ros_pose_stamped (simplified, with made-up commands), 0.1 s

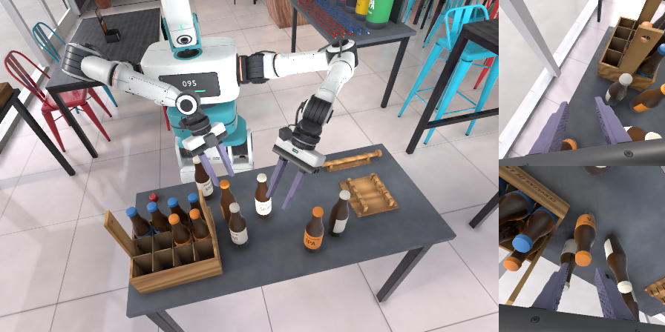R 433 111 254, 32 28 -91, -66 75 0, 48. L 561 278 297, 37 -39 -84, -71 -70 1, 48. Base. Camera 1031 239 936, -68 -5 -73, 1 100 -7
right_pose: {position: {x: 0.4327, y: 0.1106, z: 0.2540}, orientation: {x: -0.343, y: 0.914, z: 0.076, w: 0.202}}
right_gripper: {position: 0.0481}
left_pose: {position: {x: 0.5606, y: 0.2779, z: 0.2971}, orientation: {x: 0.886, y: -0.371, z: 0.256, w: 0.111}}
left_gripper: {position: 0.0479}
base: {forward: 0.0000, left: 0.0000, turn_left: 0.000}

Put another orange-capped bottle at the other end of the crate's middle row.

right_pose: {position: {x: 0.4325, y: 0.1106, z: 0.2534}, orientation: {x: -0.342, y: 0.914, z: 0.077, w: 0.202}}
left_pose: {position: {x: 0.5602, y: 0.3277, z: 0.2861}, orientation: {x: 0.879, y: -0.382, z: 0.259, w: 0.115}}
base: {forward: 0.0000, left: -0.0001, turn_left: 0.000}
